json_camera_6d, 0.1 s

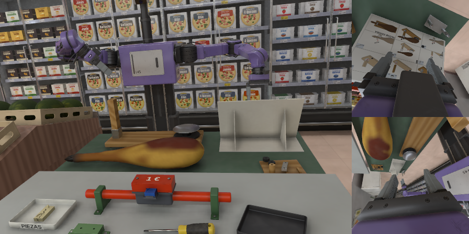R -322 -214 1311, 67 60 44, -37 -24 90, 69. L 426 -95 1423, 5 100 9, 100 -4 -7, 94. Base. Camera 1383, -9 -95 -29
{"right": {"position": [-0.322, -0.214, 1.311], "rotation": [-0.644, 0.762, -0.066, -0.372, -0.236, 0.898], "gripper": 0.069}, "left": {"position": [0.426, -0.095, 1.423], "rotation": [0.070, -0.089, 0.994, 0.996, -0.042, -0.074], "gripper": 0.094}, "base": [0.000, 0.000, 0.000]}

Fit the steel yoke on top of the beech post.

{"right": {"position": [-0.322, -0.214, 1.310], "rotation": [-0.644, 0.762, -0.066, -0.372, -0.237, 0.898], "gripper": 0.069}, "left": {"position": [0.479, -0.073, 1.456], "rotation": [0.210, -0.209, 0.955, 0.976, -0.019, -0.218], "gripper": 0.094}, "base": [0.000, 0.000, 0.000]}
